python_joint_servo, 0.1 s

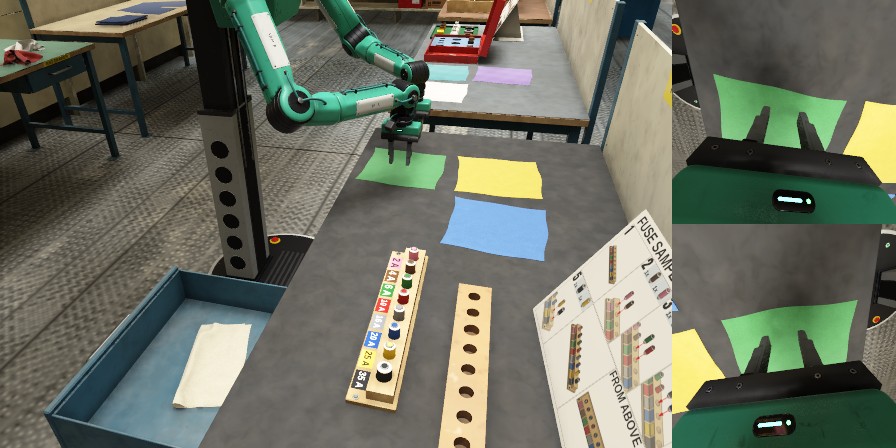R joints 28 24 -58 90 36 -87 -36, 497 -116 873, -1 0 -100, -100 6 1, 40. L joints 28 19 -56 86 33 -88 -44, 508 86 874, 0 0 -100, 100 -6 0, 41. Torso joints 886. Base. Camera 678 -1538 1555, -22 81 -54, 97 25 -3
right.servo_j([0.486, 0.411, -1.012, 1.563, 0.629, -1.515, -0.627])
right.gripper.move(0.040)
left.servo_j([0.483, 0.325, -0.977, 1.510, 0.573, -1.543, -0.764])
left.gripper.move(0.041)
torso.move(0.886)
base.move(0.000, 0.000, 0.000)

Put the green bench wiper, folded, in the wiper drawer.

right.servo_j([0.471, 0.403, -1.011, 1.507, 0.615, -1.458, -0.629])
left.servo_j([0.492, 0.297, -0.997, 1.429, 0.559, -1.490, -0.803])
